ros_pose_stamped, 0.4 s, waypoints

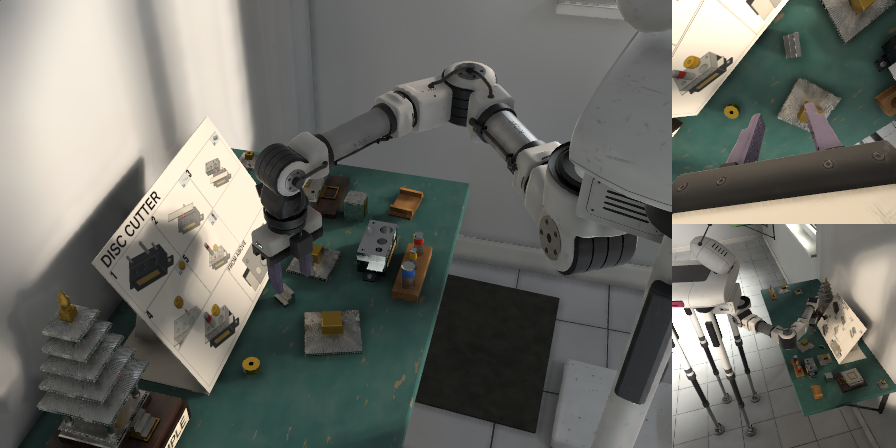R 673 107 130, 1 -1 -100, -26 -97 0, 50. Base. Camera 80 832 1021, 43 -63 -64, -84 -55 -3
pose: {position: {x: 0.6728, y: 0.1066, z: 0.1298}, orientation: {x: 0.992, y: -0.129, z: 0.004, w: 0.002}}
gripper: {position: 0.0499}
base: {forward: 0.0000, left: 0.0000, turn_left: 0.000}

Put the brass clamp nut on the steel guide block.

pose: {position: {x: 0.6834, y: 0.2060, z: 0.0909}, orientation: {x: 0.997, y: 0.080, z: 0.007, w: -0.001}}
base: {forward: 0.0001, left: 0.0000, turn_left: 0.000}
